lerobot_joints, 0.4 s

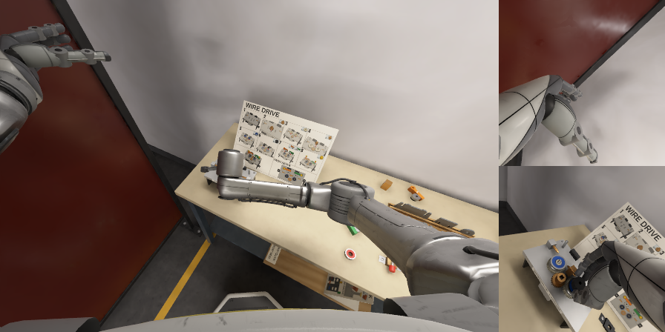R joints 44 16 -70 93 9 -88 86, 610 35 128, 1 -2 -100, 99 -12 1, 26, tips 15 29 133, 26 72 135, 7 70 135, -11 47 60. L joints 24 73 12 144 -147 77 -41, 552 291 635, 83 -56 -10, -56 -82 -7, 104, tips 9 10 133, 25 -112 135, 6 -113 135, -11 -113 131. Torso joints 889. Base. Camera 131 0 781, 62 -3 -78, -5 -100 0
{"right_j1.pos": 44.3, "right_j2.pos": 15.7, "right_j3.pos": -70.3, "right_j4.pos": 92.7, "right_j5.pos": 8.6, "right_j6.pos": -87.7, "right_j7.pos": 86.3, "right_grip.pos": 25, "right_thumb_x.pos": 15.1, "right_thumb_y.pos": 29.0, "right_thumb_z.pos": 133.4, "right_index_x.pos": 26.0, "right_index_y.pos": 71.5, "right_index_z.pos": 135.4, "right_middle_x.pos": 7.0, "right_middle_y.pos": 70.3, "right_middle_z.pos": 134.9, "right_ring_x.pos": -10.7, "right_ring_y.pos": 46.9, "right_ring_z.pos": 60.2, "left_j1.pos": 24.4, "left_j2.pos": 72.5, "left_j3.pos": 11.7, "left_j4.pos": 144.1, "left_j5.pos": -147.3, "left_j6.pos": 76.6, "left_j7.pos": -40.7, "left_grip.pos": 100, "left_thumb_x.pos": 8.8, "left_thumb_y.pos": 9.9, "left_thumb_z.pos": 133.1, "left_index_x.pos": 24.9, "left_index_y.pos": -112.5, "left_index_z.pos": 134.8, "left_middle_x.pos": 6.5, "left_middle_y.pos": -112.5, "left_middle_z.pos": 135.3, "left_ring_x.pos": -11.4, "left_ring_y.pos": -113.3, "left_ring_z.pos": 131.3, "t1.pos": 889.1, "forward.pos": 0.0, "left.pos": 0.0, "turn_left.pos": 0.0}

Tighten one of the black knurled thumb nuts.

{"right_j1.pos": 52.2, "right_j2.pos": 29.9, "right_j3.pos": -78.2, "right_j4.pos": 97.6, "right_j5.pos": 30.0, "right_j6.pos": -51.3, "right_j7.pos": 46.9, "right_grip.pos": 28, "right_thumb_x.pos": 14.9, "right_thumb_y.pos": 27.8, "right_thumb_z.pos": 134.5, "right_index_x.pos": 26.0, "right_index_y.pos": 72.8, "right_index_z.pos": 135.4, "right_middle_x.pos": 7.0, "right_middle_y.pos": 72.6, "right_middle_z.pos": 135.0, "right_ring_x.pos": -10.7, "right_ring_y.pos": 45.2, "right_ring_z.pos": 66.0, "left_j1.pos": 24.1, "left_j2.pos": 72.6, "left_j3.pos": 11.9, "left_j4.pos": 144.0, "left_j5.pos": -147.3, "left_j6.pos": 76.4, "left_j7.pos": -40.7, "left_grip.pos": 100, "left_thumb_x.pos": 8.8, "left_thumb_y.pos": 9.9, "left_thumb_z.pos": 133.1, "left_index_x.pos": 24.9, "left_index_y.pos": -112.5, "left_index_z.pos": 134.8, "left_middle_x.pos": 6.5, "left_middle_y.pos": -112.5, "left_middle_z.pos": 135.3, "left_ring_x.pos": -11.4, "left_ring_y.pos": -113.3, "left_ring_z.pos": 131.3, "t1.pos": 889.1, "forward.pos": -0.1, "left.pos": 0.0, "turn_left.pos": 0.0}
